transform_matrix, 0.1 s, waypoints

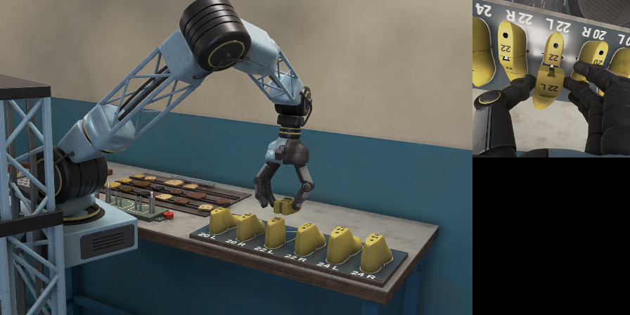R 591 -201 123, -10 -4 -99, -42 91 1, 43, tips 0 -38 176, 30 44 178, 0 29 178, -30 45 178. Base. Camera -521 -1236 594, 65 72 -23, 75 -66 3
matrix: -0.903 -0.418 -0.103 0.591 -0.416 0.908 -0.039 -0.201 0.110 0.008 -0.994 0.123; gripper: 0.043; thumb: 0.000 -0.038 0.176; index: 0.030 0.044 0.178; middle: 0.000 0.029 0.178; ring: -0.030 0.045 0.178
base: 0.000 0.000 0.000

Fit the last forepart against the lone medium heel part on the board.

matrix: -0.909 -0.410 -0.070 0.590 -0.409 0.912 -0.027 -0.201 0.075 0.004 -0.997 0.117; gripper: 0.028; thumb: 0.000 -0.030 0.175; index: 0.030 0.045 0.178; middle: 0.000 0.019 0.176
